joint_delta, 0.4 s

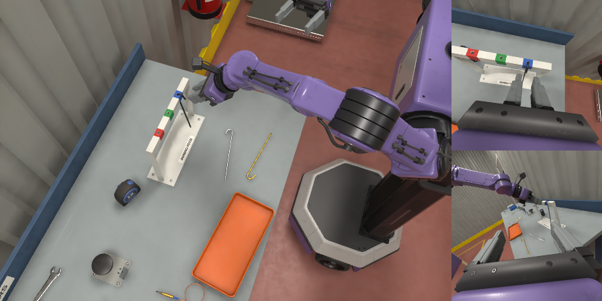R joints 140 75 27 132 40 -27 73, 447 -104 270, 35 93 -7, 90 -36 -24, 94. L joints 146 23 25 105 84 36 63, 629 193 227, 65 0 -76, 0 -100 0, 22. Torso joints 773. Camera 337 733 1101, 16 -42 -89, -94 -35 -1

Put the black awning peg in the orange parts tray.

R500500500500500499500500 L430481500441472470535500
